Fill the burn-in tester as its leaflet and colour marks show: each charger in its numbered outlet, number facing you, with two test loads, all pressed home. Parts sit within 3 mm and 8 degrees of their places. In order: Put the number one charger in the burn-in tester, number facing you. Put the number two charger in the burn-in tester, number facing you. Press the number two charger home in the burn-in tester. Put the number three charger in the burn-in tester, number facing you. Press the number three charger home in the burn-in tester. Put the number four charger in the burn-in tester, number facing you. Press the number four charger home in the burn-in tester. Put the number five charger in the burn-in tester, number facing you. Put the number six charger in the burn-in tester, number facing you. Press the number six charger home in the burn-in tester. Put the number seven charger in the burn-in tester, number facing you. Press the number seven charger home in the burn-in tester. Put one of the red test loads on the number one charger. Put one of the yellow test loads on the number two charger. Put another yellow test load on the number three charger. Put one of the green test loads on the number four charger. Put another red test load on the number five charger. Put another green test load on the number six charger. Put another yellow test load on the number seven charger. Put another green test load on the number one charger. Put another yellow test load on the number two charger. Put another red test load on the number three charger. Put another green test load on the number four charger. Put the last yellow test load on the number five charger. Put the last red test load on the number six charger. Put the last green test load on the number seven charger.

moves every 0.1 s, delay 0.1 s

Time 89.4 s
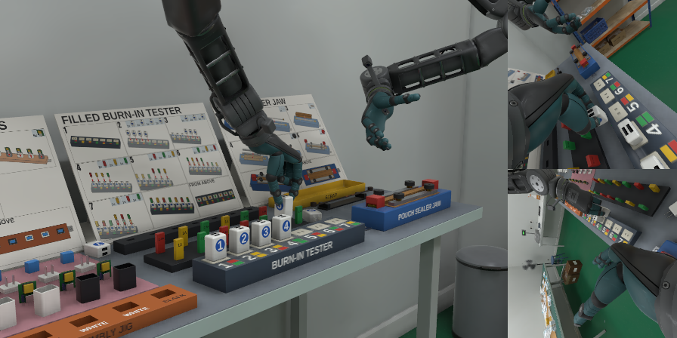C511 R577536579543498410434568468096t515488623i521606624m504606625r487607622e656487621 L516574555500600500432500426006t515466623i515436625m506455563r490457556e477465477

L504499497500480500500
L503498497501480500500
L504498498501480500500
L503499498500481500500
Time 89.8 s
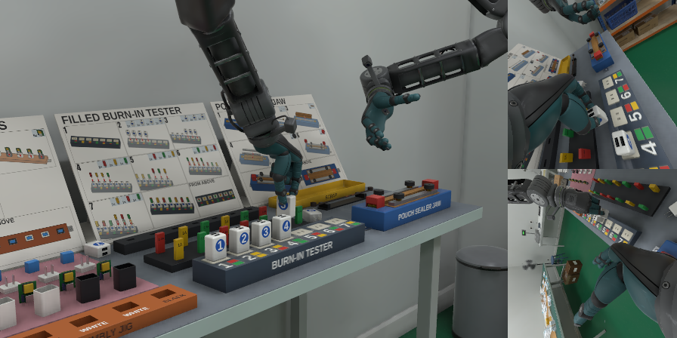C511 R577536579543498410434568468096t515488623i521606624m504606625r487607622e656487621 L517573554500600501456500410006t515466623i515436625m506455563r490457556e483464471

L504500498500481500500
L503499498500480501500
L503499498500480500500
L503499498500480500500
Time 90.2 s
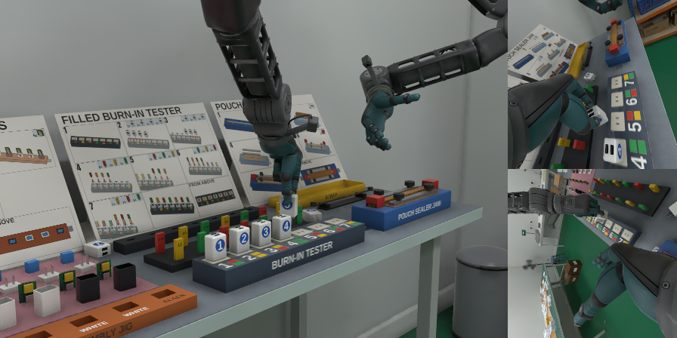C511 R577536579543498410434568468096t515488623i521606624m504606625r487607622e656487621 L518573553500600500482500402006t515466623i515436625m506455563r490457556e494466464

L503499498500480501500
L504499497500480501500
L503499497500480500500
L502499498500480500500
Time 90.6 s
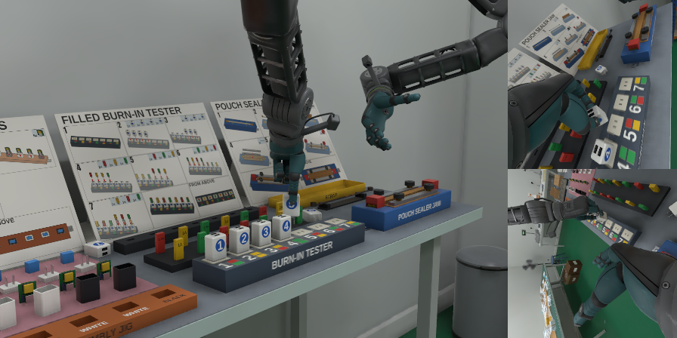C511 R577536579543498410434568468096t515488623i521606624m504606625r487607622e656487621 L520572552500600500507500400006t515466623i515436625m506455563r490457556e510467459

L503499498500480500500
L504499497500480501500
L504499498500481501500e550502497
L504499498500481500500
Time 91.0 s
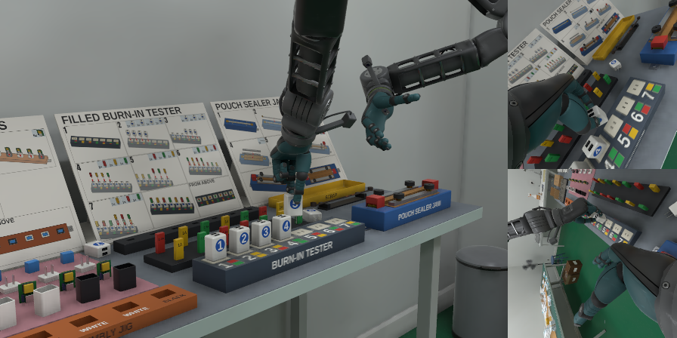C511 R577536579543498410434568468096t515488623i521606624m504606625r487607622e656487621 L521572551500600501535501406006t515466623i515436625m506455563r490457556e530468456

L503499498500481500500
L503499497500480500500
L503499498500480501500
L503499498500481501500e551499516
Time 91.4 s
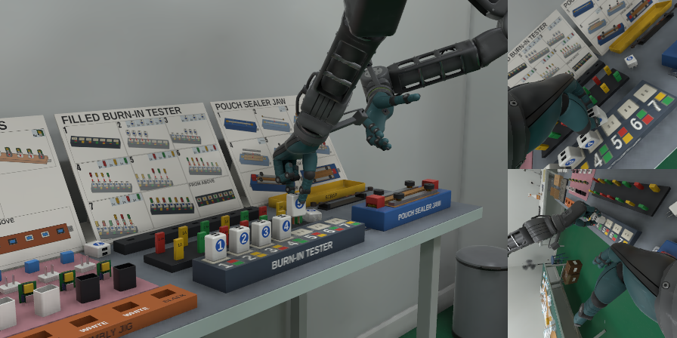C511 R577536579543498410434568468096t515488623i521606624m504606625r487607622e656487621 L522572550500600501563501422006t515466623i515436625m506455563r490457556e552468460

L503505499499485500500
L502510499500490500500
L500508500500495501500
hold
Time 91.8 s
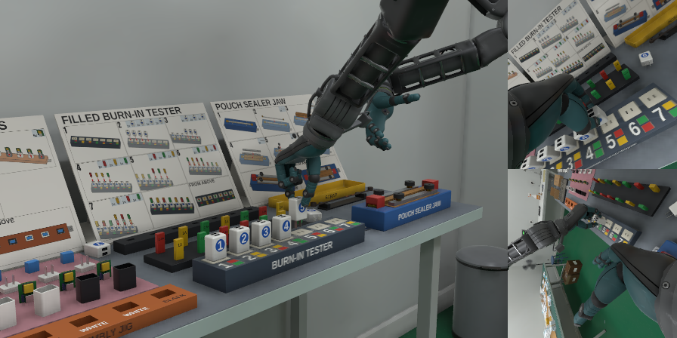C511 R577536579543498410434568468096t515488623i521606624m504606625r487607622e656487621 L523574550499600501572501431006t515466623i515436625m506455563r490457556e564469465

hold
hold
L503502501502500500500
L505505502503500500500e506500503
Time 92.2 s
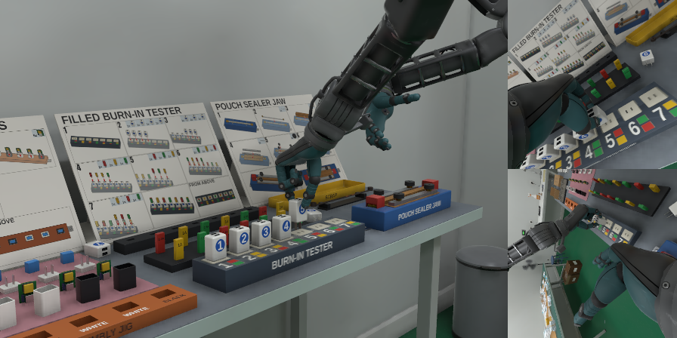C511 R577536579543498410434568468096t515488623i521606624m504606625r487607622e656487621 L524575550499600502572502431006t515466623i515436625m506455563r490457556e565469466

L505505501e504501503
L502504501e501502502
L500503500i508542476e501502501
L500503500e500502501
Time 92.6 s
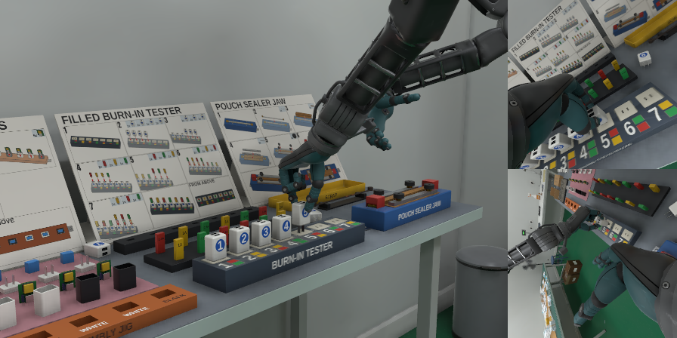C511 R577536579543498410434568468096t515488623i521606624m504606625r487607622e656487621 L524576551499600503572503431006t515466623i516436625m506455563r490457556e566470467

Le500501500
hold
hold
hold
L500503499501498500500
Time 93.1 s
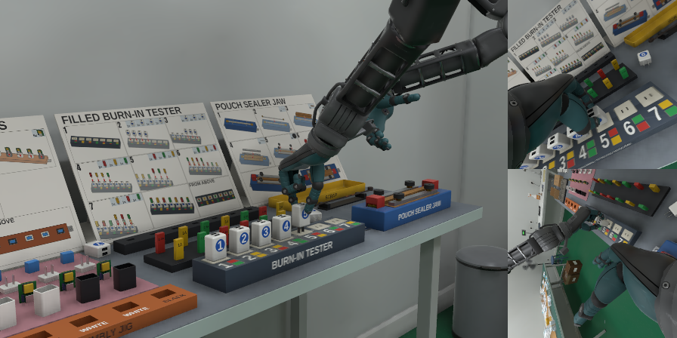C511 R577536579543498410434568468096t515488623i521606624m504606625r487607622e656487621 L524577550499600503572503431006t515466623i516436625m506455563r490457556e566470467

L500507499501497499500
L501508499
L501508499
L501508499
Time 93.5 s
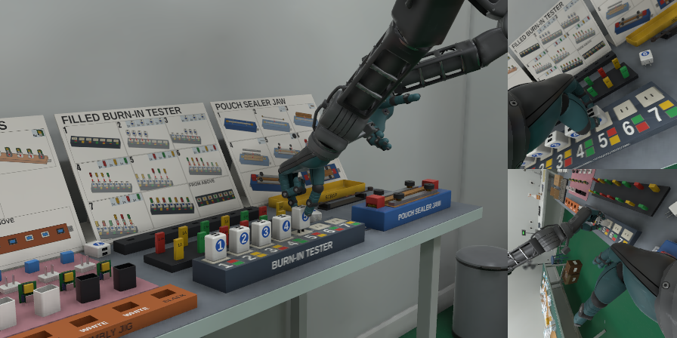C511 R577536579543498410434568468096t515488623i521606624m504606625r487607622e656487621 L524579550500600504574503433006t515466623i516435625m506455563r490457556e568471469

L502509499t507463480i508542475
L501508499
L499508498
L499507497
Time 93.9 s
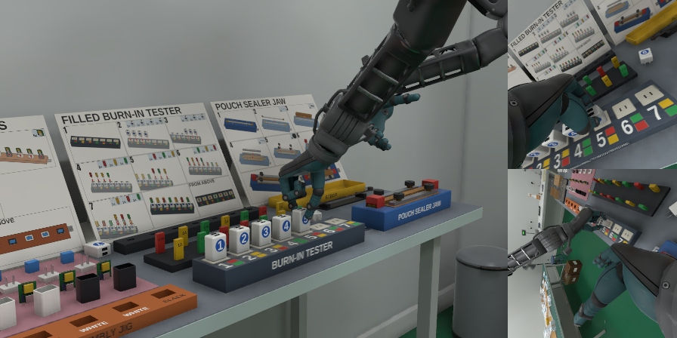C511 R577536579543498410434568468096t515488623i521606624m504606625r487607622e656487621 L525580550499600504574503433006t515466623i516435624m506455563r490457556e568472469

L500506496
L502505496
L503505497
L502505498
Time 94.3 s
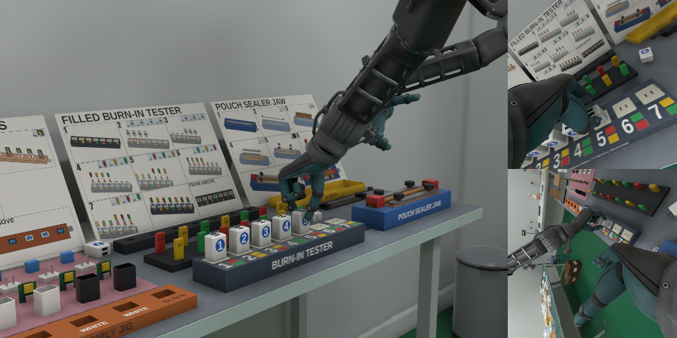C511 R577536580543498410434568468096t515488623i521606624m504606625r487607622e656487621 L524581550499600505574504432005t516465623i516435624m506455563r490457556e569472469

L501505499
L500501500
L500498501e495500497
L500498501e496500498
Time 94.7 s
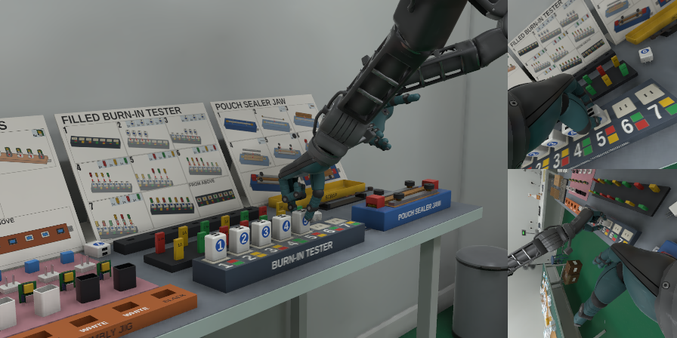C511 R577536579543498410434568468096t515488623i521606624m504606625r487607622e656487621 L524580550500600504574503433006t516466623i516435624m506455563r490457556e568472469

Le498500499
hold
hold
L499499501t502480492i504524491
L498500502t500499500i500501500
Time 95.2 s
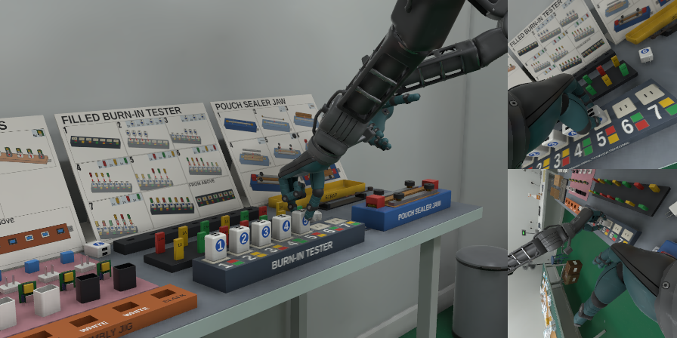C511 R577536579543498410434568468096t515488623i521606624m504606625r487607622e656487621 L524580550500600504574503433006t516466623i516435624m506455563r490457556e567472469

Lt500502500i500497500
Li499497500
hold
L499499500i499500500
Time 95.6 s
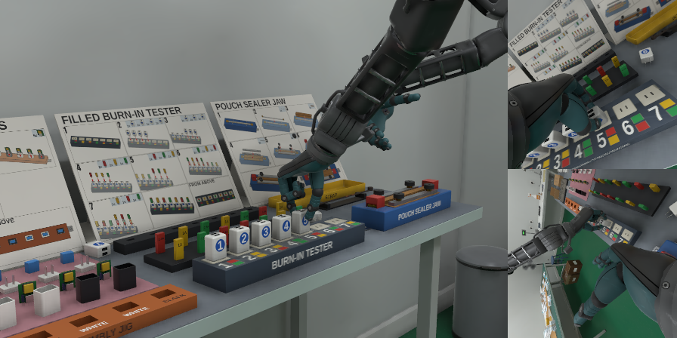C511 R577536579543498410434568468096t515488623i521606624m504606625r487607622e656487621 L524580551500600504574503433011t515470623i516432624m506455563r490457556e567472469

L499489500i500504500
L500478501500501500500t500510500i500496500m500501502r500501502e488488487
L501474505503505501500t500514500i500492500m500501506r500501505e476487481
L502478510507510501500t500513501i500491501r500503506e469490481
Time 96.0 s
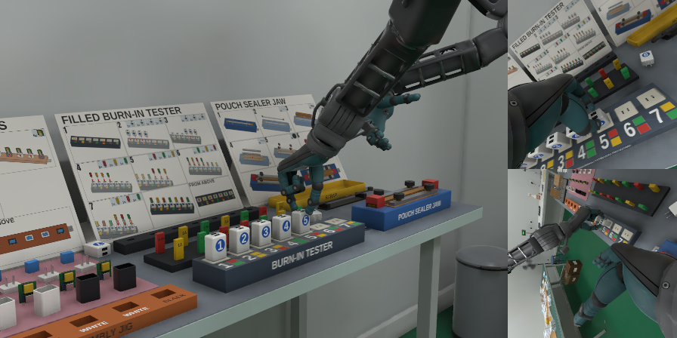C511 R577536579543498410434568468096t515488623i521606624m504606625r487607622e656487621 L524574551500600504573503432015t516474623i515432625m506455564r490458557e562469464

L503488515509515501500t500506501i500494501m500500506r500502506
L503497517510517501500m500500506r500501505
L504503517509518501500r500500504
L504503517509518501500
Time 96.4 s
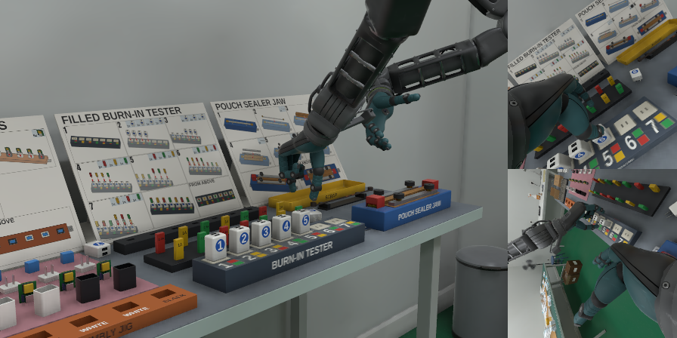C511 R577536579543498410434568468096t515488623i521606624m504606625r487607622e656487621 L525570558500599517557514419028t515483624i515424626m506456572r490460564e551470460

L502503517509518501500m500500502
L503503517508518501500
L503504517507519501500
L502503518507519500500
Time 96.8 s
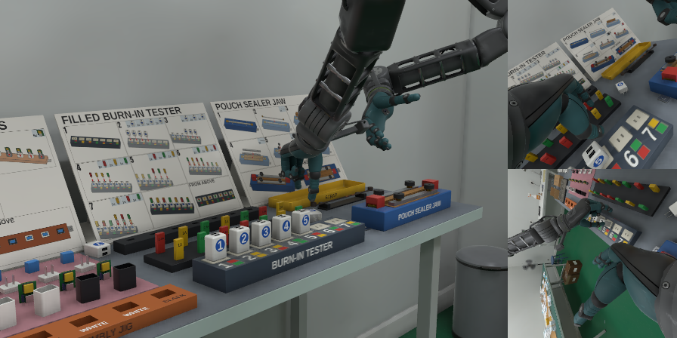C511 R577536579543498410434568468096t515488623i521606624m504606625r487607622e656487621 L527571565504596527534525409028t515483624i515424626m506456574r490460566e538475460

L501503518506519500500
L502503518506520500500
L503503518505520500500
L503503518504520499500
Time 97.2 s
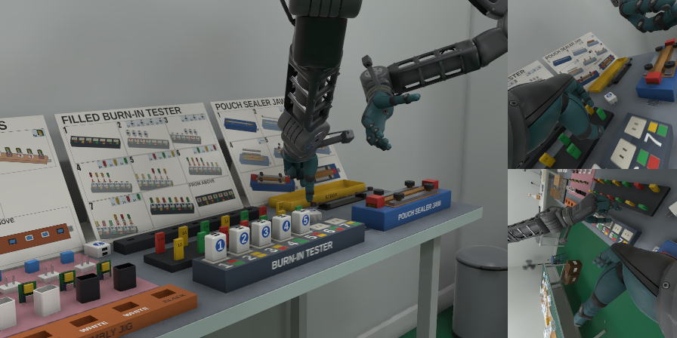C511 R577536579543498410434568468096t515488623i521606624m504606625r487607622e656487621 L528573574513593534504534406028t515483624i515424626m506456575r490460566e517481465

L502503519503520500500
L502503519503520500500e452509527
L503502520502520500500e457509530
L504503520501520500500e459508534
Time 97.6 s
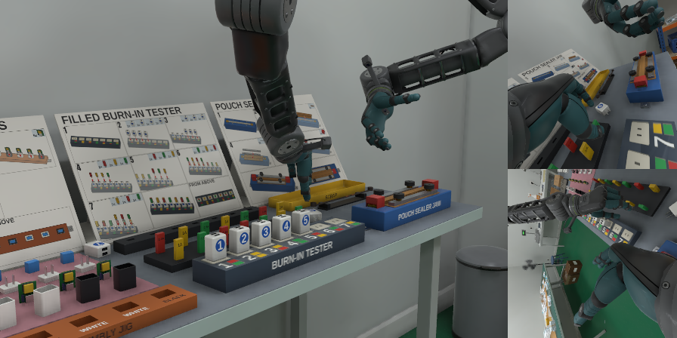C511 R577536579543498410434568468096t515488623i521606624m504606625r487607622e656487621 L530574582522592533477537410028t515483624i515424626m506456575r490460566e497484476

L502503521500520501500e460506537
L502502521499520501500e465506539
L503502520498521502500e469505540
L503502521497520503500e473505541
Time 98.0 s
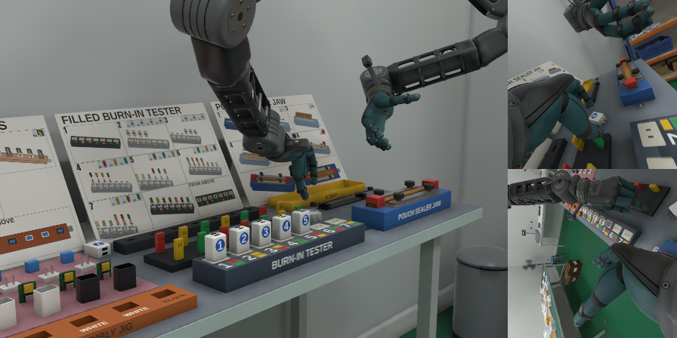C511 R577536579543498410434568468096t515488623i521606624m504606625r487607622e656487621 L531575590528593524451535420028t515483624i515424626m506456575r490460566e482487491

L503502521496520503500
L504503520495519503500
L504502521495519504500
L504502521494519506500
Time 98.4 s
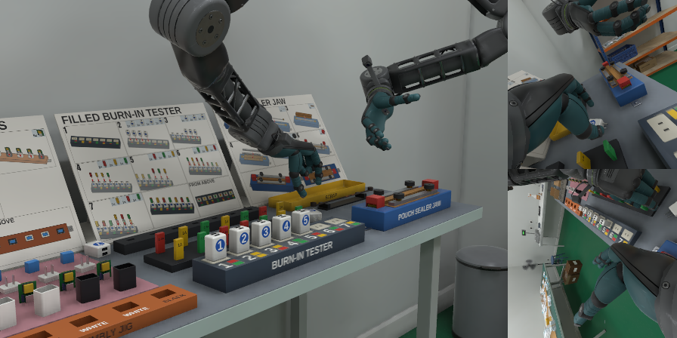C511 R577536579543498410434568468096t515488623i521606624m504606625r487607622e656487621 L532576598528595510429528435028t515483624i515424626m506456575r490460566e474489509

L504502520493518507500
L504502519492517507500
L505502519491516507500
L505503520491516508500
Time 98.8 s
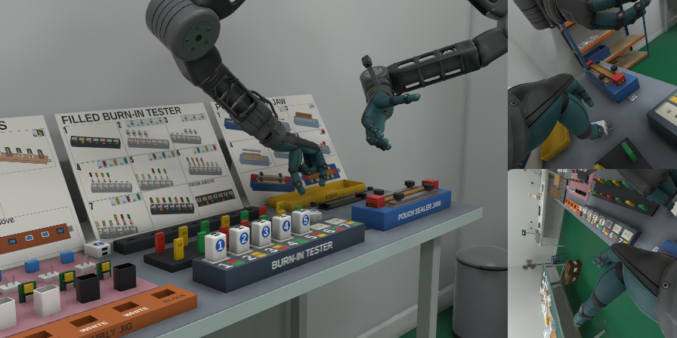C511 R577536579543498410434568468096t515488623i521606624m504606625r487607622e656487621 L534578605519598493413513452028t515483624i515424626m506456575r490460566e471490529

L505509518492515508500
L505516515493513507500
L503521509495508505500
L501521504
